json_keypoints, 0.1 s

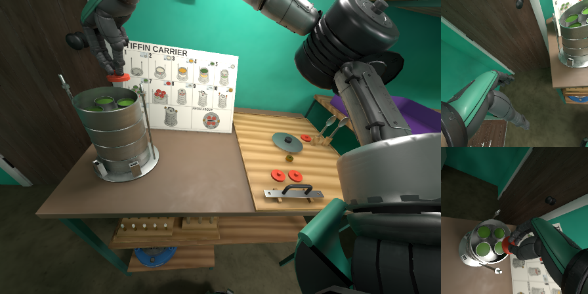R 614 -87 262, -5 -6 -100, 87 50 -7, 2, tips 16 39 124, 24 56 125, 6 58 125, -10 43 56, -22 42 51. L 458 244 247, 0 0 -100, -100 0 0, 96, tips 15 12 123, 21 -106 124, 4 -106 125, -13 -107 122, -28 -104 102. Base. Head -35 29. Camera 184 -52 394, 57 -50 -65, -56 -82 14
{"right": {"points": [620.3, -79.7, 381.8, 604.4, -92.2, 263.0, 623.9, -81.1, 261.3], "thumb": [15.6, 39.3, 124.0], "index": [24.0, 55.8, 124.8], "middle": [6.1, 57.9, 125.0], "ring": [-10.1, 43.1, 55.7], "little": [-21.8, 41.7, 50.8]}, "left": {"points": [458.1, 243.5, 366.5, 400.0, 243.5, 246.6, 516.0, 243.6, 246.5], "thumb": [15.1, 12.0, 123.1], "index": [21.1, -105.7, 124.2], "middle": [4.0, -106.2, 125.3], "ring": [-12.5, -106.9, 121.5], "little": [-28.1, -104.4, 102.2]}, "base": [0.0, 0.0, 0.000], "head": [-0.613, 0.513]}

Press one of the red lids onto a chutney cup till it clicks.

{"right": {"points": [627.9, -67.9, 358.4, 606.7, -89.4, 241.9, 623.9, -79.6, 238.7], "thumb": [15.6, 53.4, 119.0], "index": [22.2, 48.4, 122.0], "middle": [6.1, 48.9, 120.9], "ring": [-10.2, 43.4, 55.5], "little": [-21.1, 40.9, 51.4]}, "left": {"points": [458.2, 243.7, 366.5, 400.1, 243.6, 246.5, 516.1, 243.6, 246.4]}, "head": [-0.611, 0.513]}
